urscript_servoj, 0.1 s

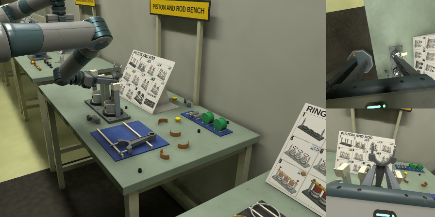R joints 93 -9 -128 104 18 -99 -47, 664 113 186, 97 2 -24, 2 -100 0, 35. L joints 94 65 -73 116 101 -107 145, 501 380 328, 0 0 -100, 100 3 0, 100. Torso joints 797. Base. Camera 132 -1170 604, 50 78 -38, 84 -54 1
servoj([1.6181, -0.1523, -2.2321, 1.8184, 0.3091, -1.7273, -0.8235]) # right
rq_move(185) # right
servoj([1.6324, 1.1343, -1.2741, 2.0324, 1.7556, -1.8709, 2.5290]) # left
rq_move(56) # left
set_torso([0.797])
set_base([0.000, 0.000, 0.0000])

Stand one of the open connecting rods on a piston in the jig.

servoj([1.6070, -0.1565, -2.2412, 1.8111, 0.2993, -1.7315, -0.8184]) # right
rq_move(255) # right
servoj([1.6324, 1.1349, -1.2740, 2.0335, 1.7557, -1.8707, 2.5295]) # left
set_base([0.000, 0.000, -0.0003])
